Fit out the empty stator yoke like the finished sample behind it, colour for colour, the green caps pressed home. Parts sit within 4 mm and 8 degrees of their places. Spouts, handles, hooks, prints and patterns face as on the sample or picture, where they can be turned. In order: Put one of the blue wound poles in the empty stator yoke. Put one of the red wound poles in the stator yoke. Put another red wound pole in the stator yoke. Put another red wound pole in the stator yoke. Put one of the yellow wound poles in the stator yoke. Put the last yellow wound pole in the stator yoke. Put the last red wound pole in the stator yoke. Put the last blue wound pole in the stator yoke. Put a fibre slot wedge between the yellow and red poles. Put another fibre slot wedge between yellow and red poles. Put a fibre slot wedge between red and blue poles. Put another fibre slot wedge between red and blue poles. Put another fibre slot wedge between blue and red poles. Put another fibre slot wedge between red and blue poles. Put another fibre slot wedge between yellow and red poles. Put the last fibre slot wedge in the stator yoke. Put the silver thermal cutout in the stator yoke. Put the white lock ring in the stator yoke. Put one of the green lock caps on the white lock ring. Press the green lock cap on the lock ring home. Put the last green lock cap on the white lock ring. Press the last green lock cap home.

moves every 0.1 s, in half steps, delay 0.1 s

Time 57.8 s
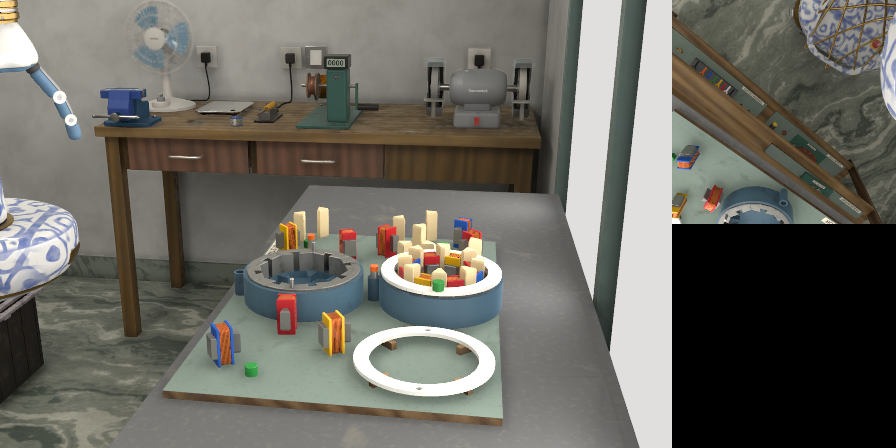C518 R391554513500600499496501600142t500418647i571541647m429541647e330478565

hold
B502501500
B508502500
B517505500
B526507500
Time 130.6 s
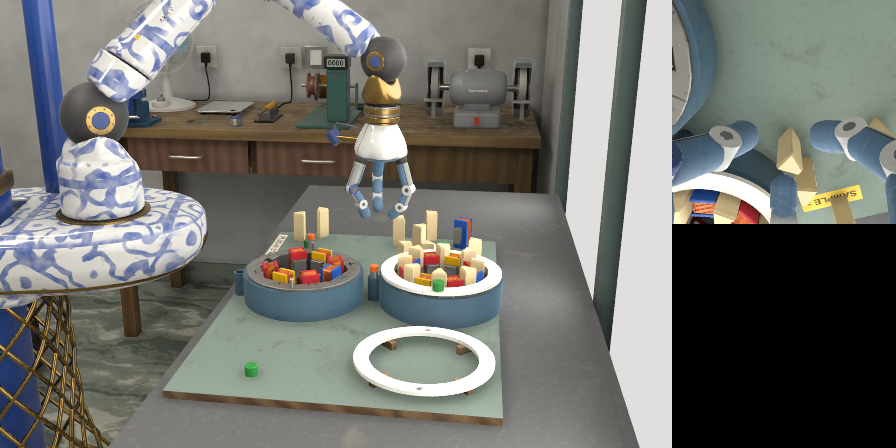C518 R519600581497600499588503548036t500474646i523513646m478513646e453500609

R600502571501548498500
R600504571503548497500
R600508568501548496500e554588513
R595514564501546496500
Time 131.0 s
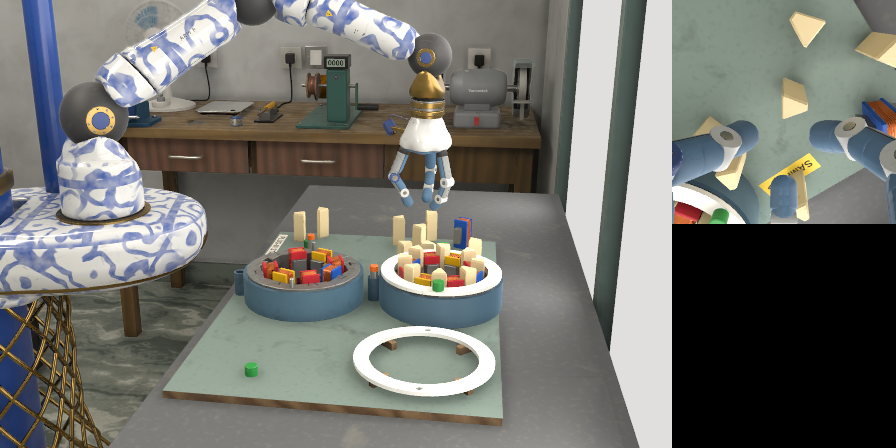C518 R540601596498600499599502515036t500474646i523513646m478513646e464514614

R581526555503540497500
R563534540503532497500
R538536523503518497500
R518530509501508498500
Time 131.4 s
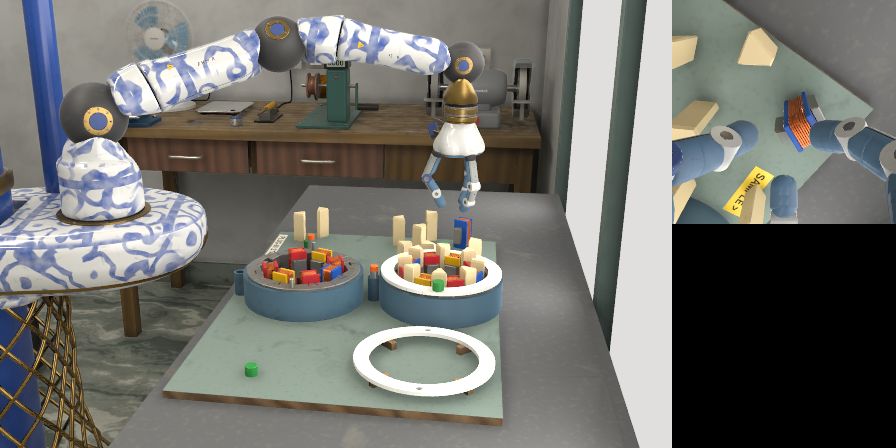C518 R555605607499600499600501490036t500474646i523513646m478513646e474535612

R507516501
hold
R501500498501500498500
hold
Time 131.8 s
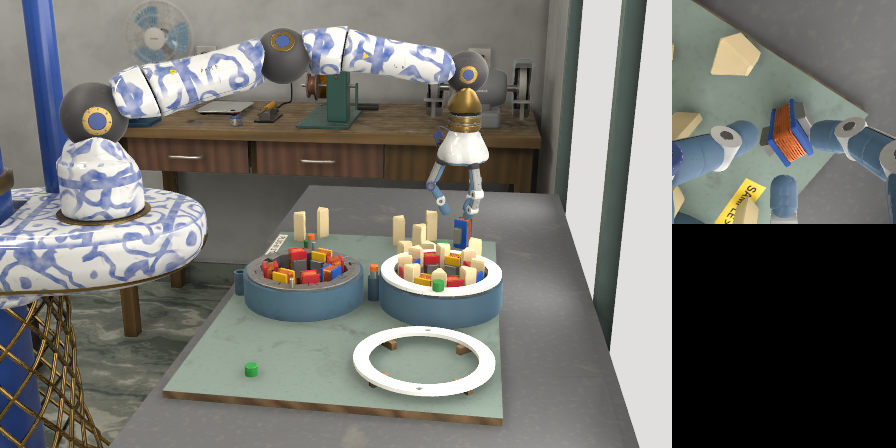C518 R557609608499600500599501487036t500474646i523513646m478513646e476540611

R501500498
R505506494
R507512488
R506518489
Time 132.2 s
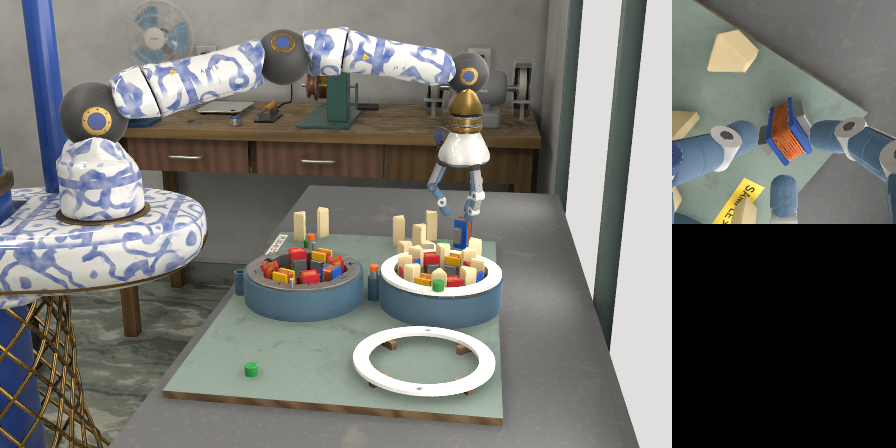C518 R558610607500600500599500487036t500474646i523513646m478513646e477540610

R503520497
R500514500
hold
hold
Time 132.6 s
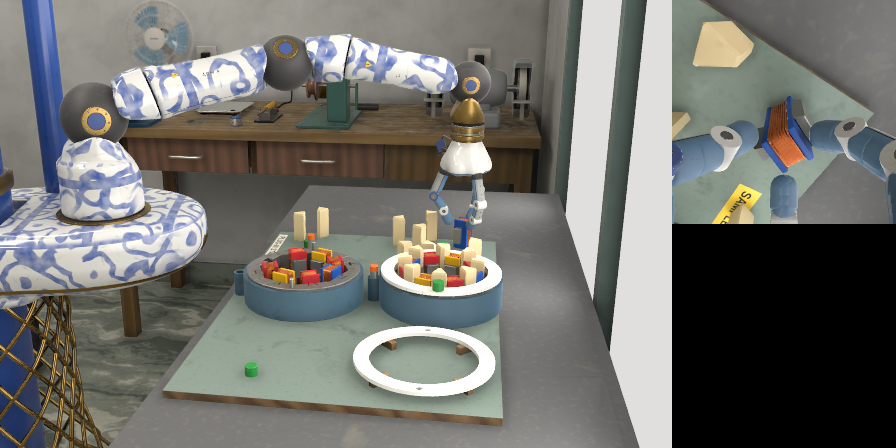C518 R558614606500600500599500487036t500474646i523513646m478513646e478542609

R500500500
hold
Rt500502500i498499500m502499500
Rt500504500i496498500m504498500
Rt500504500i496498500
Rt500504500i496497500m504498500
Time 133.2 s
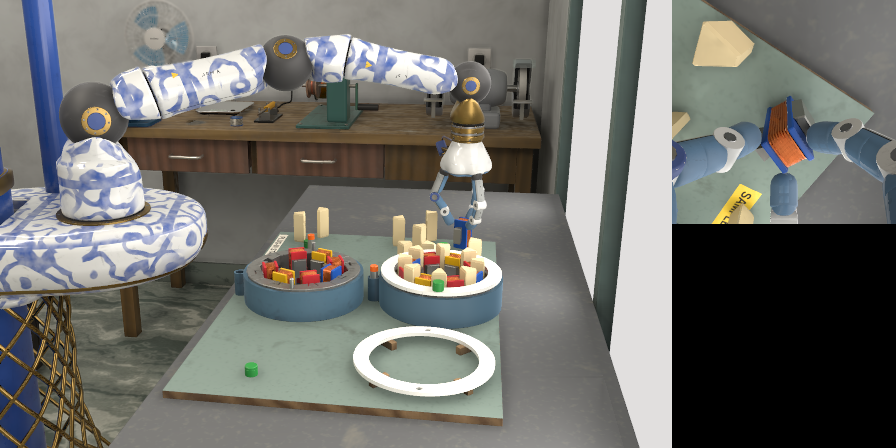C518 R558614606500600500599500487033t500475646i521512647m479512646e478542609

Rt500499500i496497500m504498500
Ri501500500m504498500
Rt500504499i496498498m503498499
Rt500510497i489494495m509495495
Rt500511496i487493494m511494494
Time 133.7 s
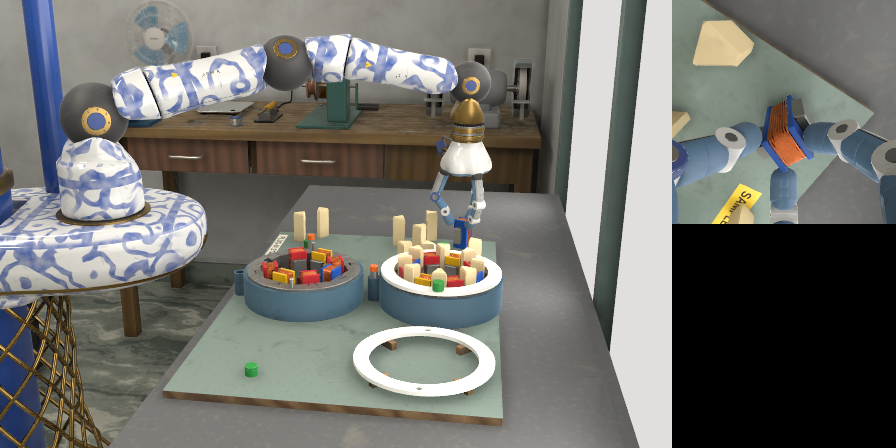C518 R558614606500600500599500487027t500477647i519511647m483510647e478542609

Ri487492494
Ri488492494
hold
hold
R498484499
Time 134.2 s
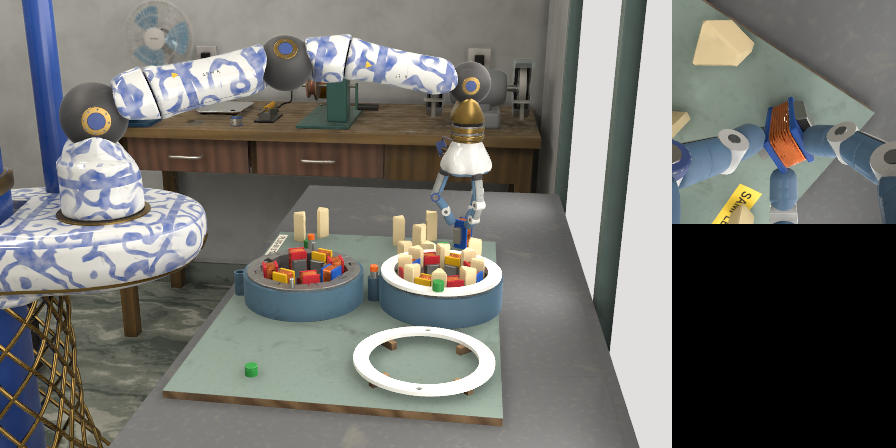C518 R558614606500600500599500487026t500478646i518511647m483509646e478542609

R493466497500504500500
R477442487500512500500i488491494m512495494
R458428476500522500500
R430428459498534499500t500511496i486490493m513494494e444396540
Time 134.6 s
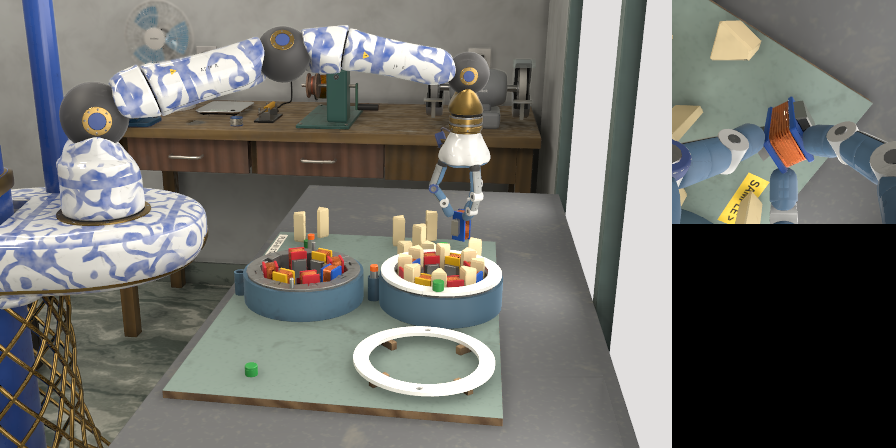C518 R556608605500600500599500483026t500478646i518511647m484509646e476536611

R408440446498544499500t500512495i485490492m514493493e430392541
R394456440500552500500t500513494i484489491m515492492e428402532
R389470436500554503500e432418520
R388482435500556503500m515493492e435430514
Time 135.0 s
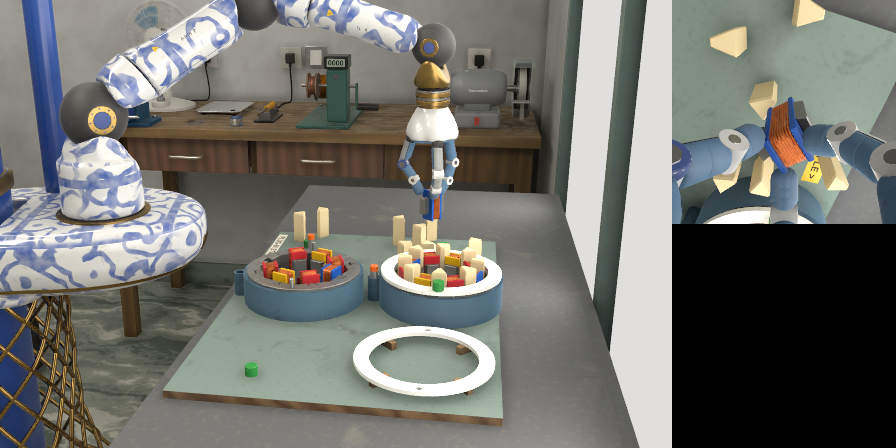C518 R542597597501600500591499459025t500478646i518511647m484509646e462515618

R388488435499556502500e437440508
R386494434499556502500e441448503
R386496434499556502500e446454500
R386496434500556503500e450460495
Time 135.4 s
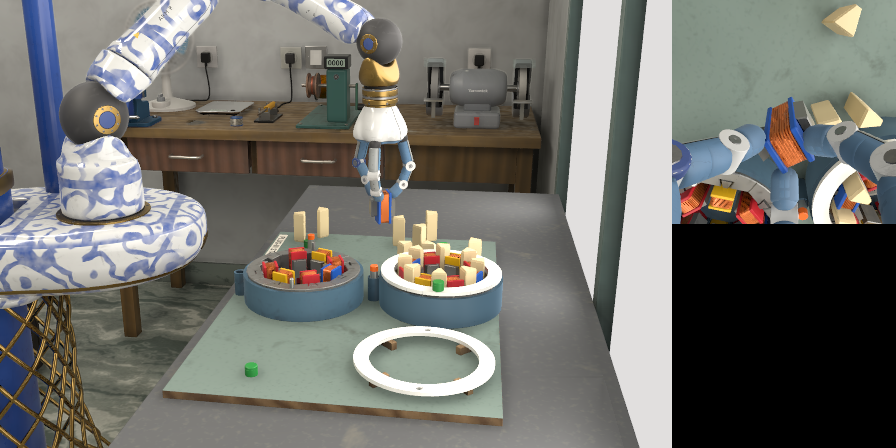C518 R515594582502600501565500424025t500478646i518511647m484510646e448501619

R386496434500556503500
R388500432499556502500
R391502435497554503500
R403510442499548504500
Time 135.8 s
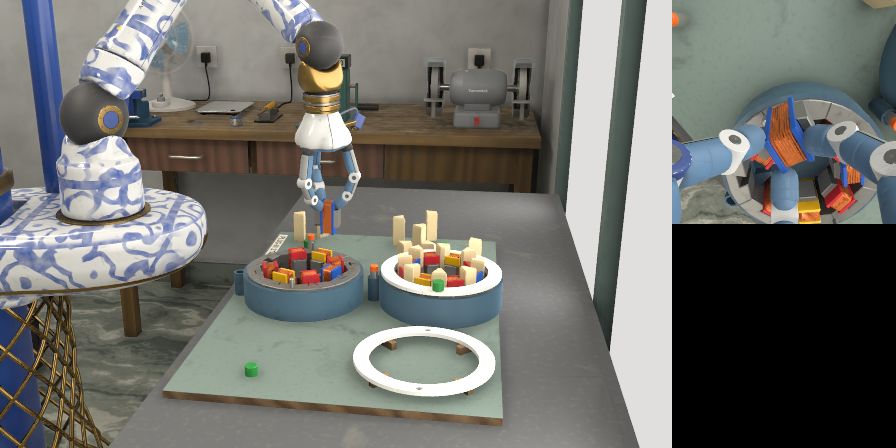C518 R491594569502600501529501404025t500478646i518511647m484510646e438492617

R420518453499540502500e495494493
R448524468499526502500e507502498
R475524483499514502500
R492516491
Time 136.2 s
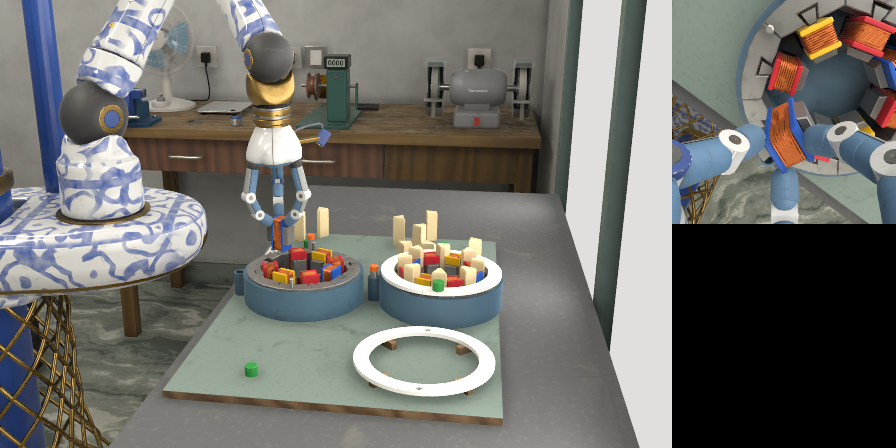C518 R474598559501600501502501400025t500478646i518511647m484510646e435490615

hold
hold
hold
hold
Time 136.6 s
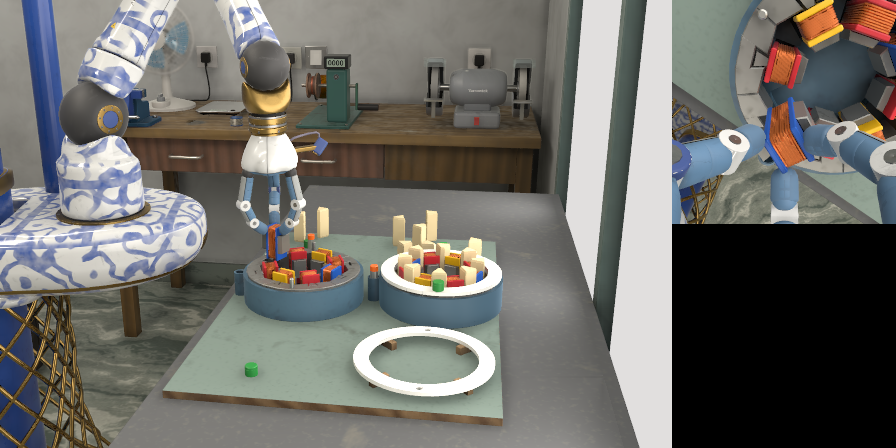C518 R473600558501600501499501400025t500478646i518511647m484510646e437490614

R499502502498500499500
R499506502497500497500m515494493
R497508500
R500510500
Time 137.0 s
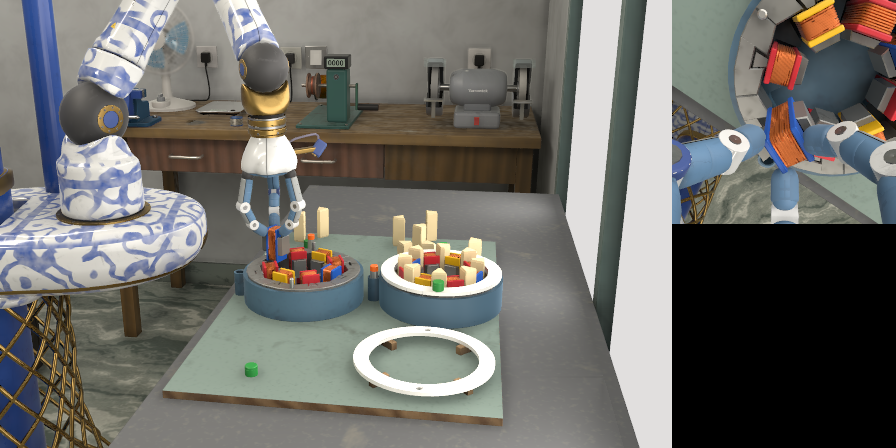C518 R473601559501600500499500400025t500478646i518511647m484510646e436490614

R500510500
R500510500
R498510499
R500510500
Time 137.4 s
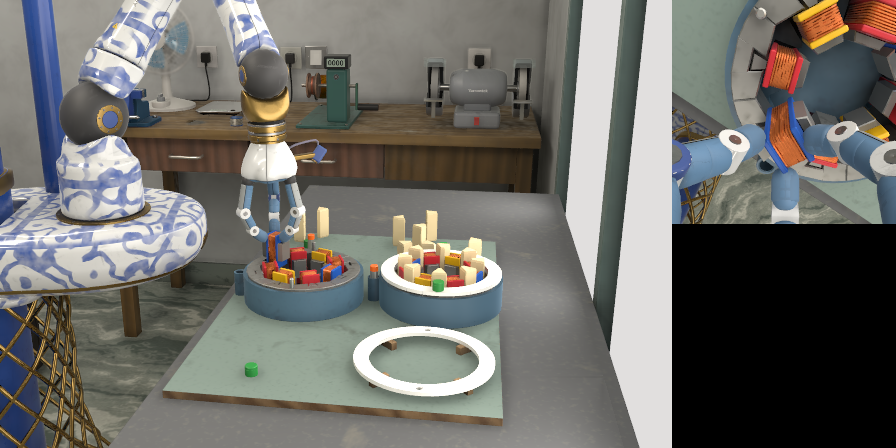C518 R473603559502600500499500400025t500479646i518511647m484510646e438491614

R500510500
R500510500
R500510500
R500510500
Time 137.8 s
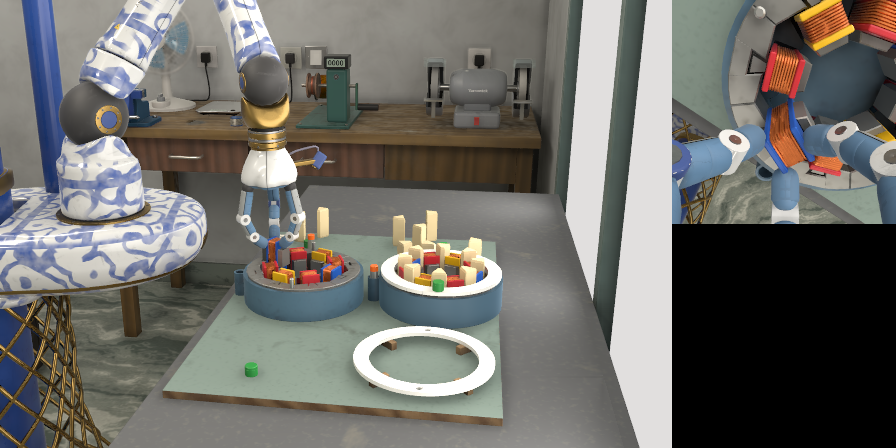C518 R473606559502600500499500400025t500479646i518511647m484510646e439492613

R500510500
R500508500
R500508500
R500510500
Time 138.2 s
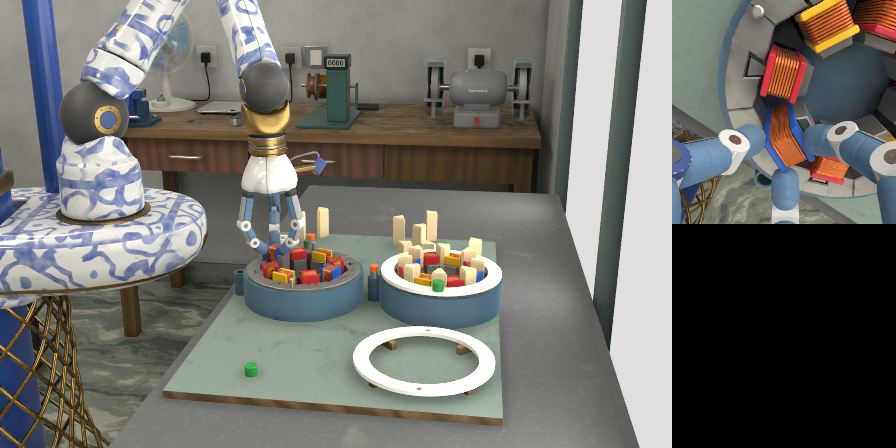C518 R473608559502600500499500400025t500479646i518511647m484510646e441492613

R501510498
R500510500
R500510500
R500510500i483488490
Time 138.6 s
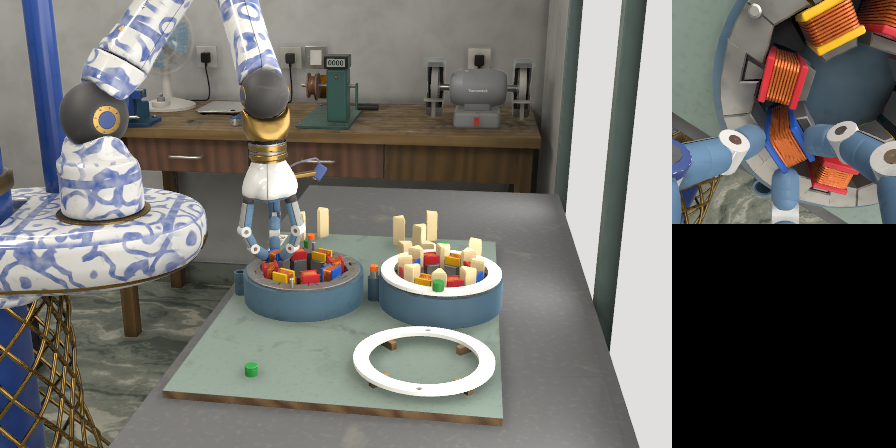C518 R473611559502600500499500400025t500479646i518511647m484510646e443493612

hold
hold
hold
R498500499t500506498i491494496m507497497
Rt500501500i499500500m501500500
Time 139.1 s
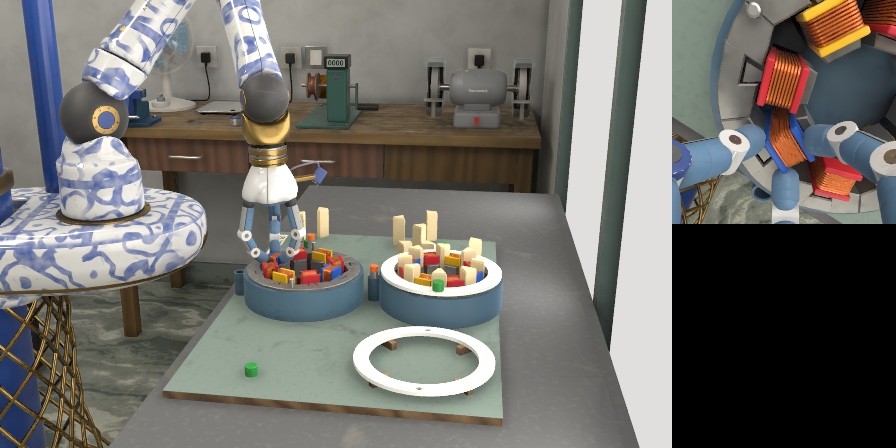C518 R473612559502600500499500400025t500479646i518511647m484510646e444494612

Rt500499500i501500500m499500500
R500498500t500498500i501500500m499501500
Ri501500499m499501499
hold
hold
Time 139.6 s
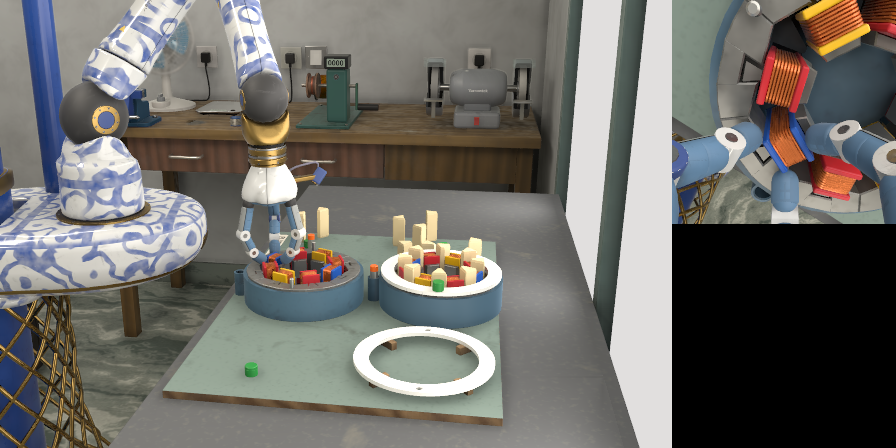C518 R473612558502600500499500400030t500476647i520512647m482511646e444494612

hold
R502492501t500501499
R503478503
R518468507500502500500
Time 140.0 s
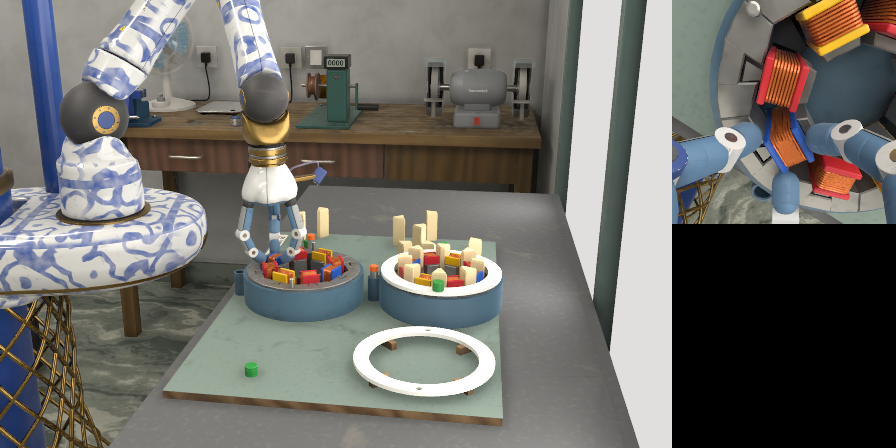C518 R473612558502600500499500400030t500476646i520512646m482512646e443494612

R543464514500504500500t500499501i501500501m498501501
R574472524500506500500i502500500m497501501e516524531
R597486532502506501500t500499501e538540533
R612496537502508501500t500499500e550550527
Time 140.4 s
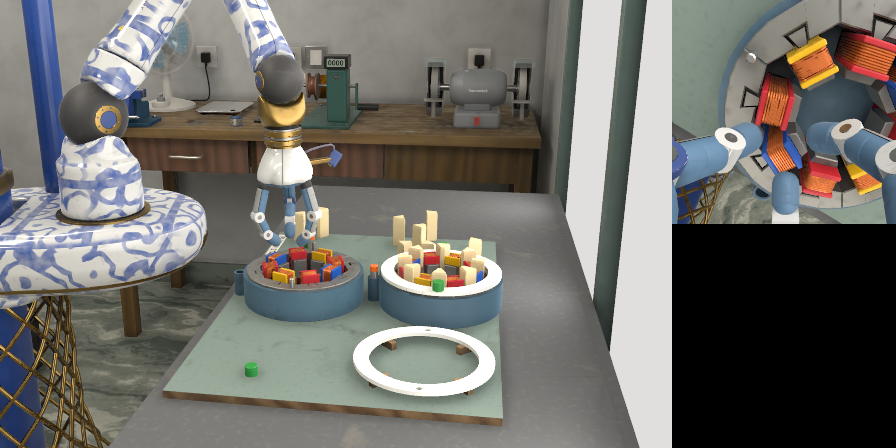C518 R481605561502600499497499400032t500476646i521512647m480512646e443495616

R619500537502510501500m499500500e550554520
R618500539501510498500e550556515
R618502539501510498500
R608504536501508498500
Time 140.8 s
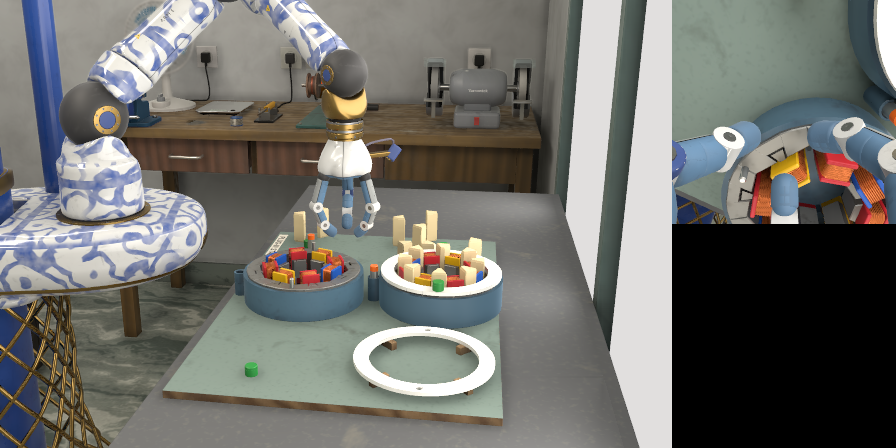C518 R502604568500600500491500400034t500475647i522512646m479513646e453506621

R594510530501508498500
R569516523501506498500
R541522513
R519518505
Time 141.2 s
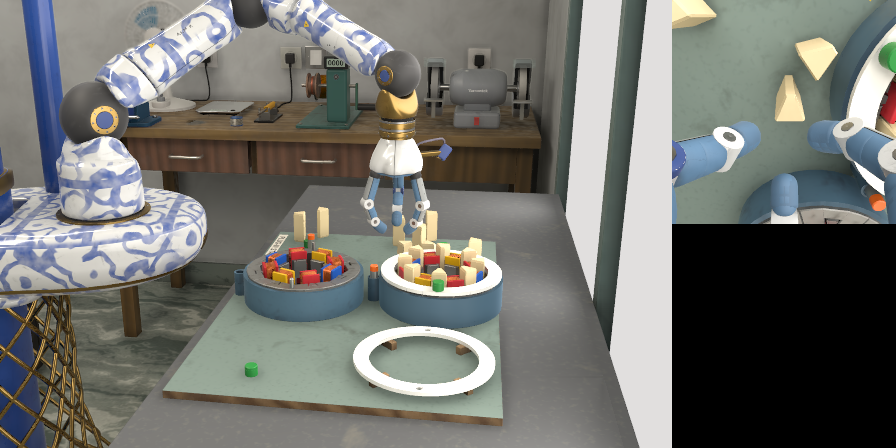C518 R525606575499600499484499401034t500475646i522512646m479513646e463517621

hold
hold
R500500500
hold
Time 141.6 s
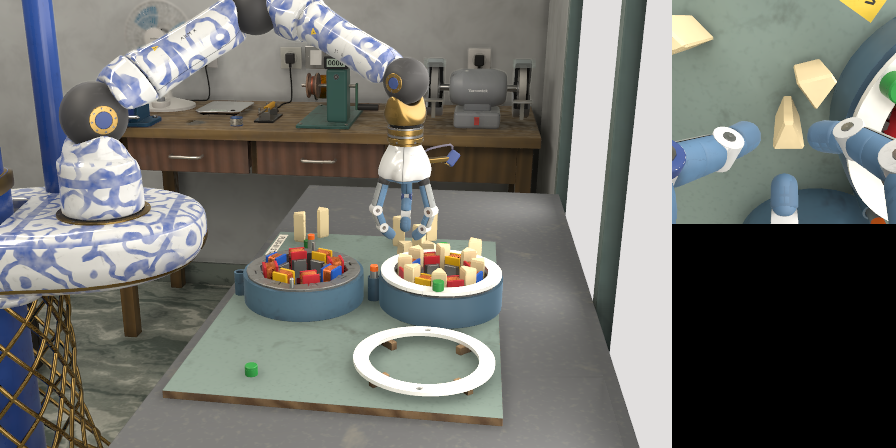C518 R528608576500600500484500401034t500475646i522512646m479513646e464519620

R500504497
R499508494
R499516494
R500522497
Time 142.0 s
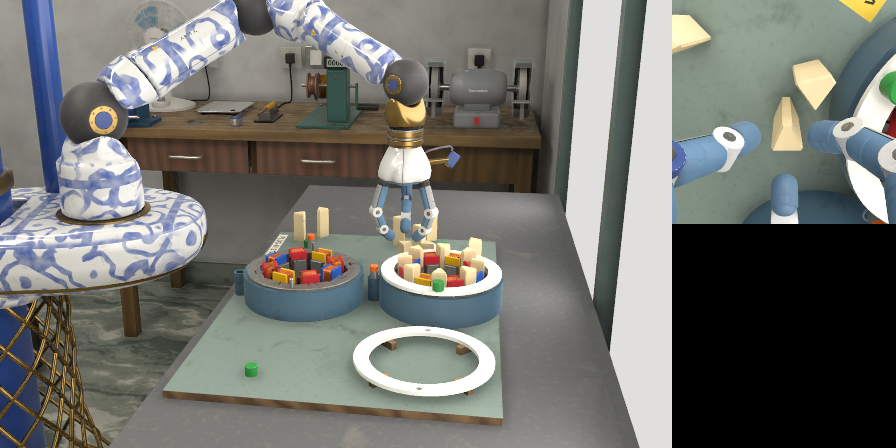C518 R528609575500600500484500401034t500475646i522512646m479513646e464519620

R501520498
hold
hold
R498500499
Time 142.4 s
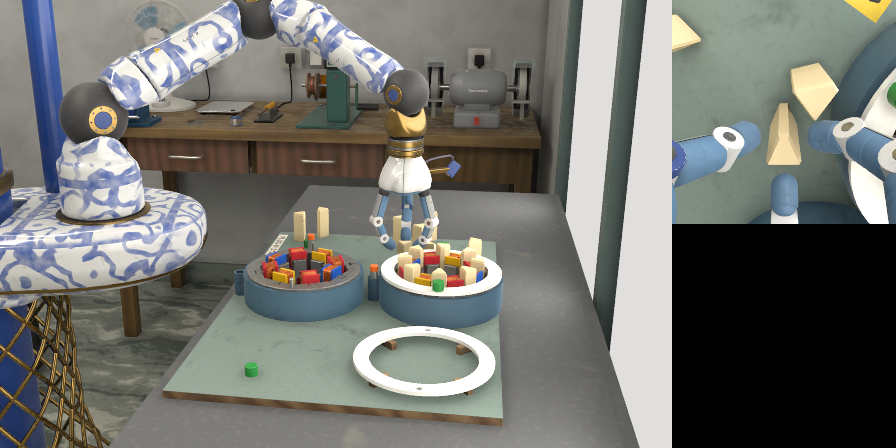C518 R528613575500600500484500401034t500475646i522512646m479513646e466521619

hold
Rt500505500i496498500m504497500
hold
Rt500505500i496498500m504497500
Rt500505500i496498500m504498500
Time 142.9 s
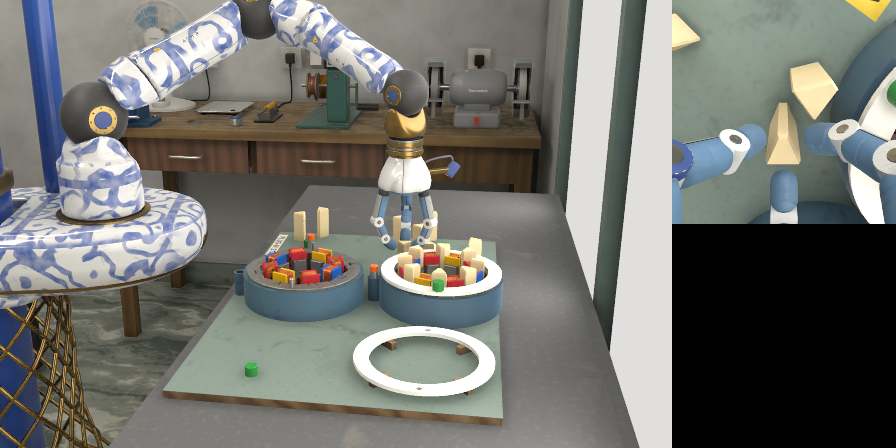C518 R528613575500600500484500401026t500479646i519511646m482510647e465521619

Rt500505500i496498500m504498500
Rt500505500i496498500m504498500
Rt500505500i496498500m504498500
Rt500505500i496498500m504498500
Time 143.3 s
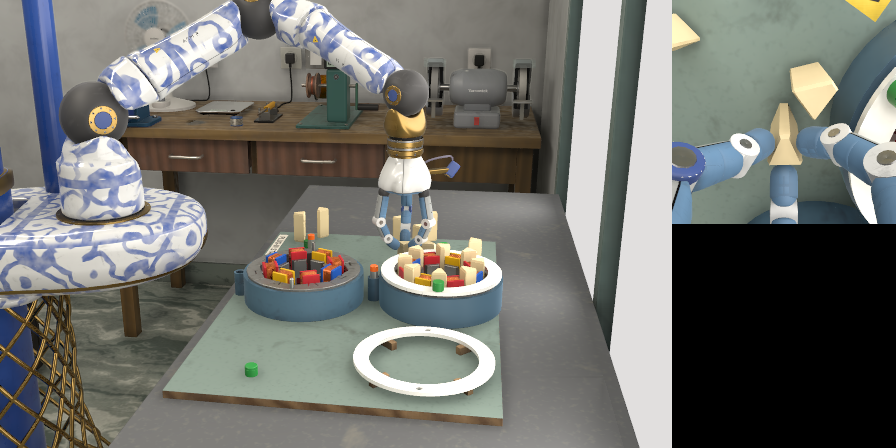C518 R528613575500600500484500401016t500485647i515509646m486508647e465521619

Rt500501500i496497500m505497500
Rt500503498i495497497m505497497
Rt500508496i491494494m510494494
Rt500512494i487493492m513493491
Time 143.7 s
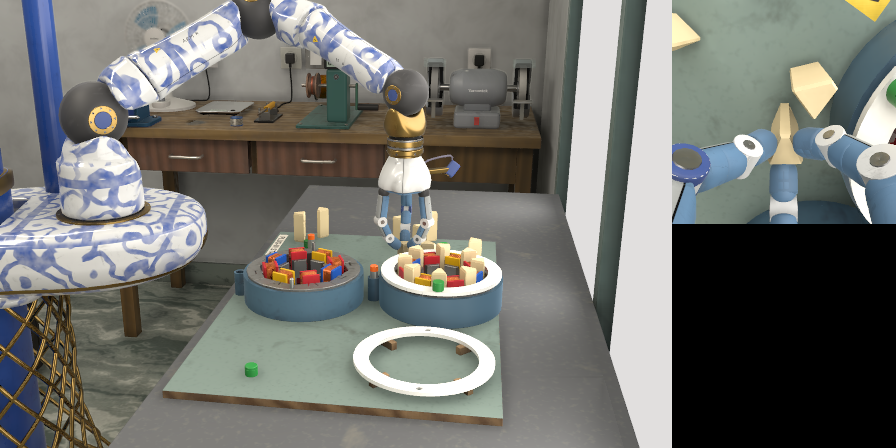C518 R528613575500600500484500401012t500487647i513507647m488507647e465521619

hold
Rt500510495
Rm512493493
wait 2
R498482499e497498503
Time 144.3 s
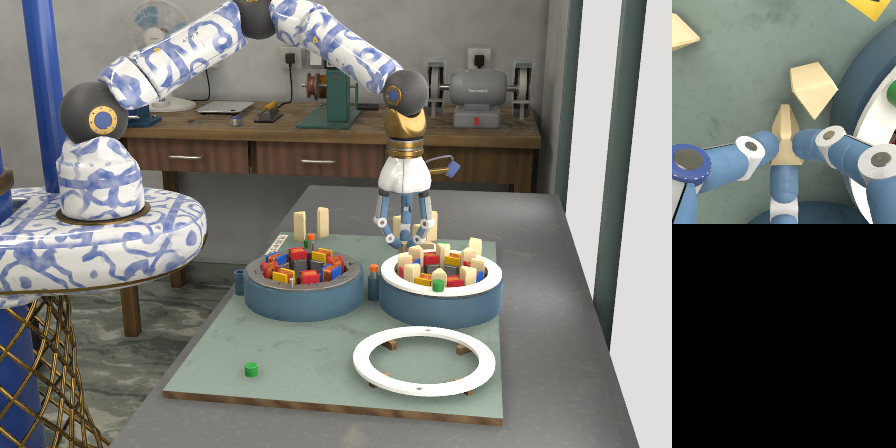C518 R528613575500600500484500401010t500488646i512507646m489506646e465521619

R495464496500498500500
R483440486500488500500
R466428472502476501500
R441430449502462501500
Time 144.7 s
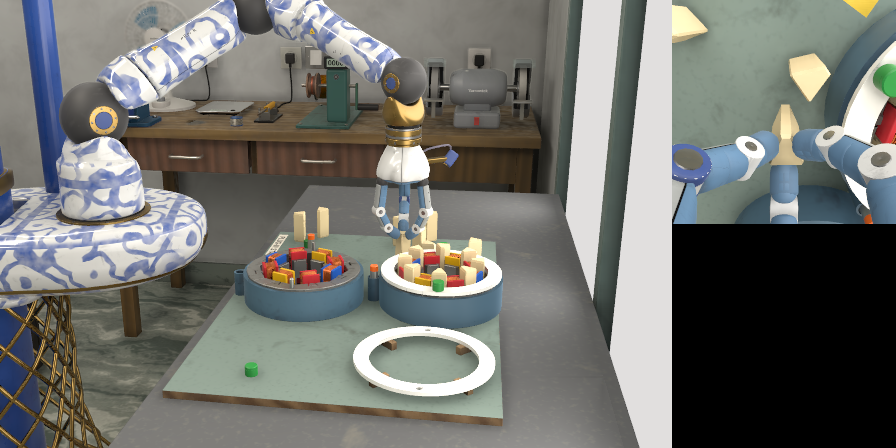C518 R526606574500600500488500401010t500488646i512507646m489506646e463517619

R419446429500448500500
R405466418501438498500e457434458
R400482414500436500500
R400494414500436500500
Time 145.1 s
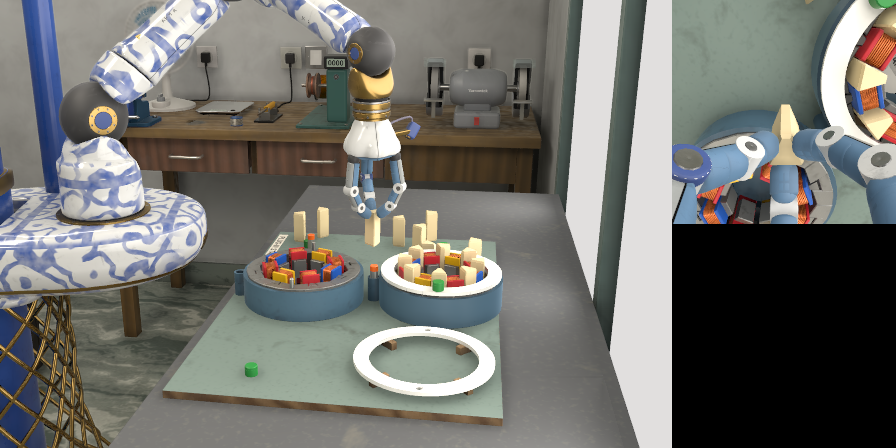C518 R513595563501600501517501401010t500488646i512507646m489506646e454503612

R400500417500434500500
R408502423500440500500
R423502433499450502500
R448508453499466502500
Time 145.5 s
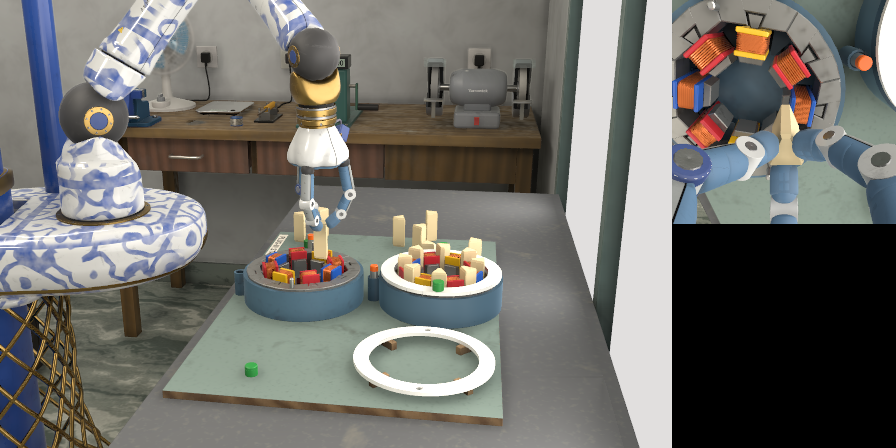C518 R492594545502600502559501420010t500488646i512507646m489506646e446492599

R469512472499480502500
R486510489
hold
R500500500500500500500
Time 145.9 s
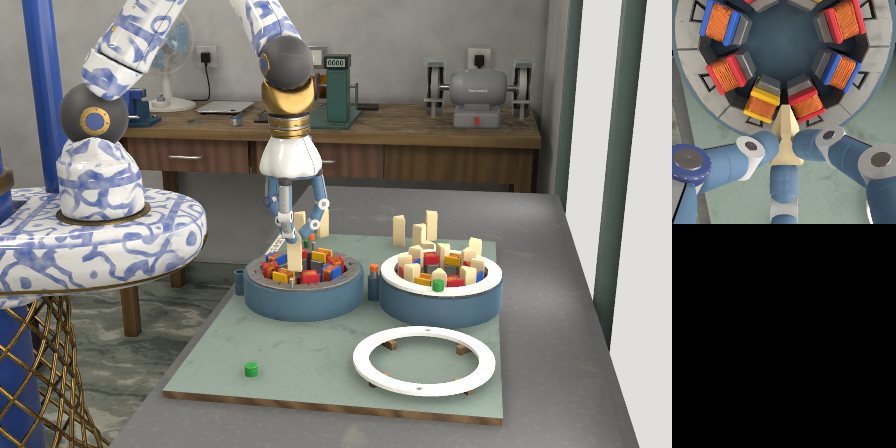C518 R482596537501600503576501435010t500488646i512507646m489506646e444490593

hold
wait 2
R500502497i488492493m511493494
R498506496
R500510497
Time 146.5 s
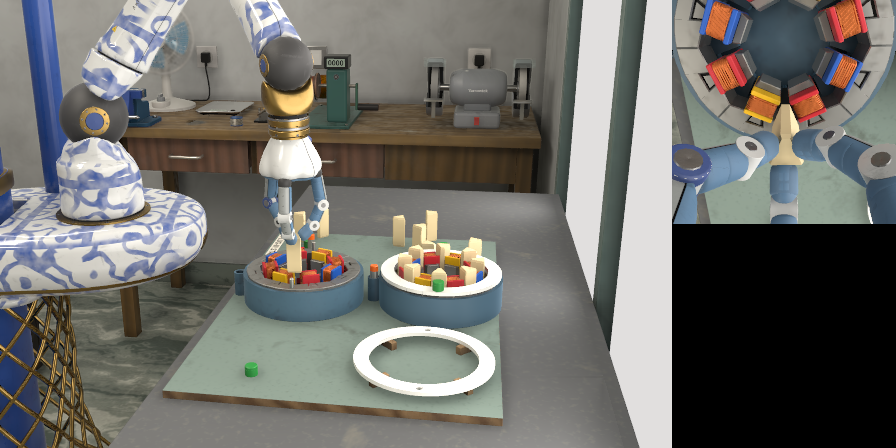C518 R482597537501600503576501435010t500488646i512507646m489506646e444490593

R500512500
R500512500
R500510500
R500510500
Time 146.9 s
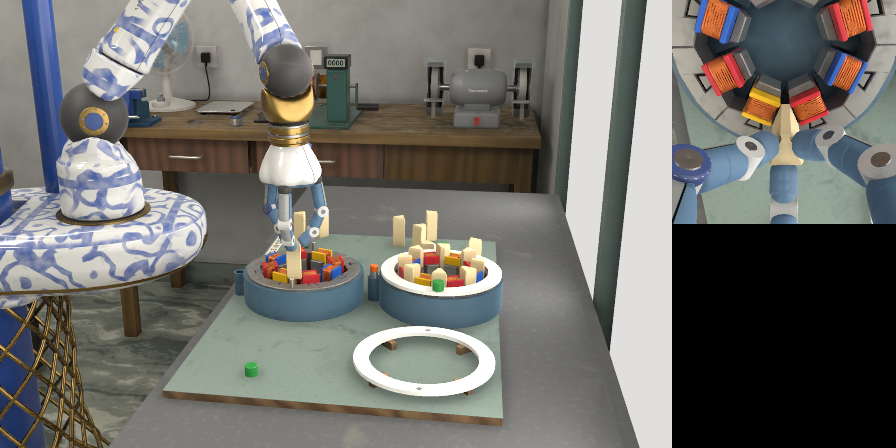C518 R482599536501600503576501435010t500488646i512507646m489506646e446491593

R500512500
R500512500
R500512500
R500510500
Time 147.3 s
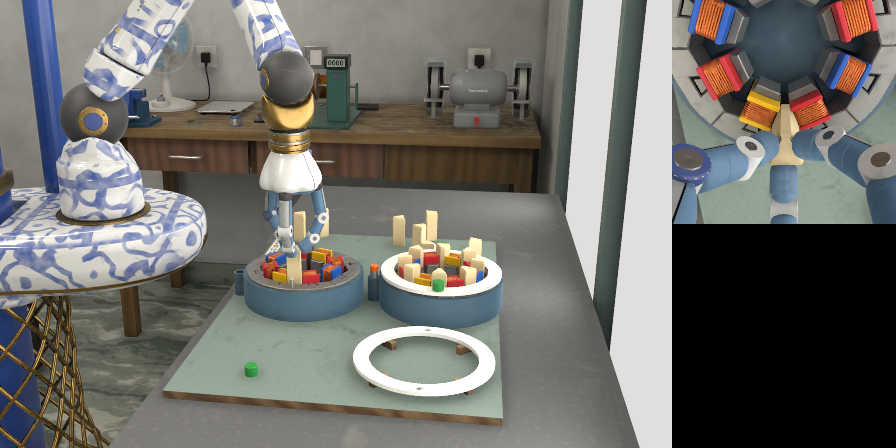C518 R482602536501600503576501435010t500488646i512507646m489506646e447492592

R499512502
R500514500
R500514500
R500516500e515512504
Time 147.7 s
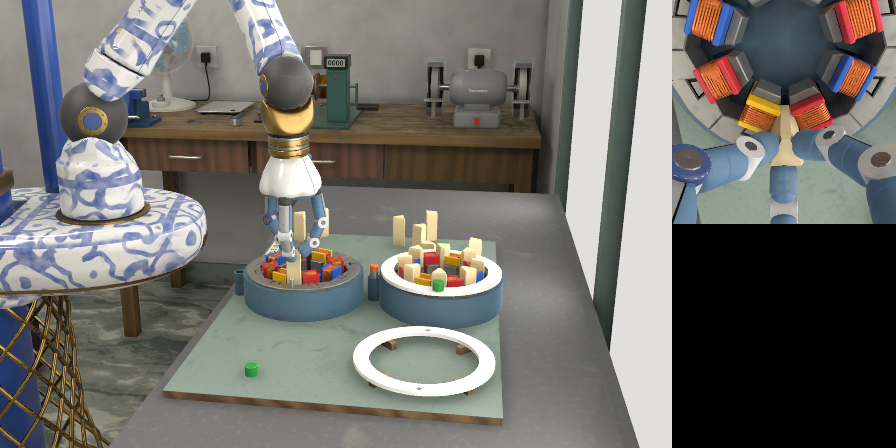C518 R482603536501600503576501435010t500488646i512507646m489506646e448493592

R500518500e515512504
R500516500e511510499
R500516500e508506496
R500516500499500502500e509506495
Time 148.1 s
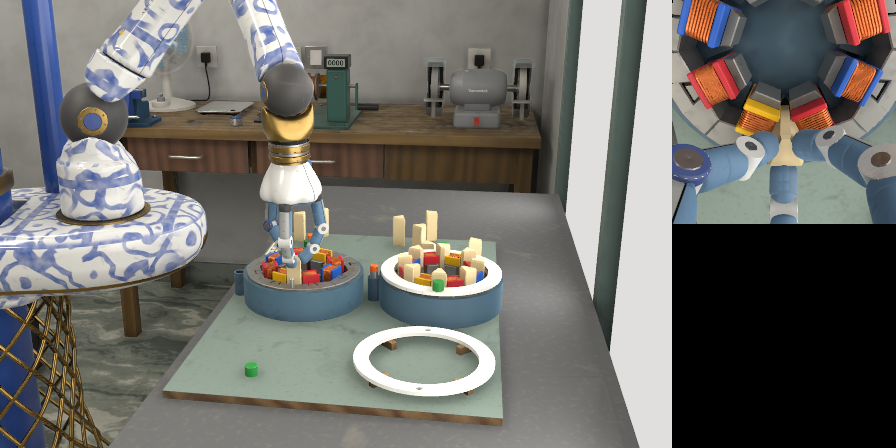C518 R482606536501600503576501435010t500488646i512507646m489506646e450494592

R500516500e511508496
R500518500
R500516500
hold
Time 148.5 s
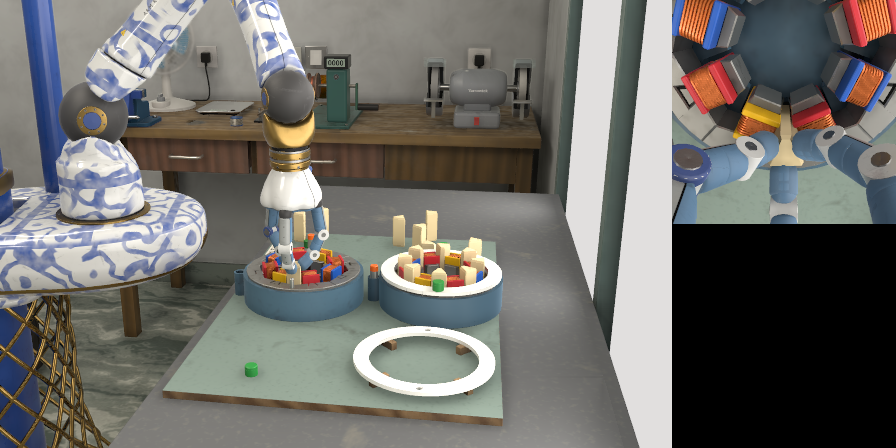C518 R482608537500600502576501435010t500488646i512507646m489506646e452495592

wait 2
R500500500t500506497i493495496m506496496
R500498500t500501500i499500500m501500500
R500498500t500499500i501500500m499500500
R500496500t500498500i501501500m499501500
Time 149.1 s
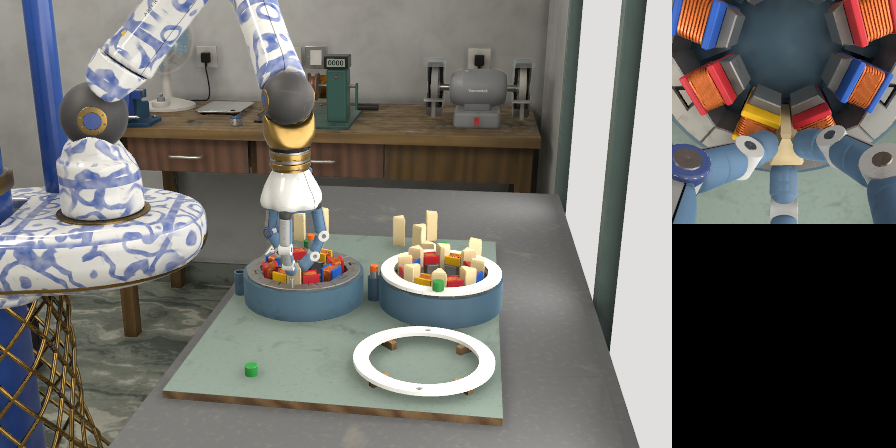C518 R482608536500600502576501435012t500487647i513508646m488507646e452495592

R502486501t500498500i502501500m498501500
R505472507t500498500m498501500
R514456521500502500500t500496500i503501500m497502500
R526448541500504500500t500496500i502501500
